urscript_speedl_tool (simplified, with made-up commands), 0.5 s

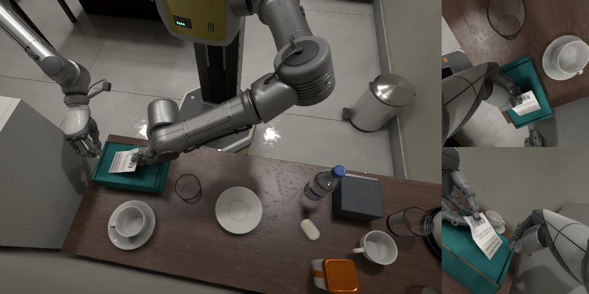R -403 676 301, 10 91 -40, 3 -41 -91, 0, tips 18 46 134, 25 57 135, 6 54 135, -11 55 131. L -278 689 278, -88 48 -7, -48 -88 0, 0, tips 17 -42 134, 25 -53 135, 7 -56 135, -12 -52 132. Base. Camera 801, -3 91 42, 100 3 0

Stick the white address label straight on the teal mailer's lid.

right: speedl(in_tool([-0.002, -0.001, 0.000, 0.00, 0.00, 0.00]), a=5)
right: rq_move(255)
right: set_thumb([0.000, 0.000, 0.000])
right: set_index([0.000, 0.000, 0.000])
right: set_middle([0.000, 0.000, 0.000])
right: set_ring([0.000, 0.000, 0.000])
left: speedl(in_tool([0.000, -0.015, 0.012, 0.51, 0.02, 0.07]), a=5)
left: rq_move(255)
left: set_thumb([0.000, 0.000, 0.000])
left: set_index([0.000, 0.000, 0.000])
left: set_middle([0.000, 0.000, 0.000])
left: set_ring([0.000, 0.000, 0.000])
set_base([0.000, 0.000, 0.000])
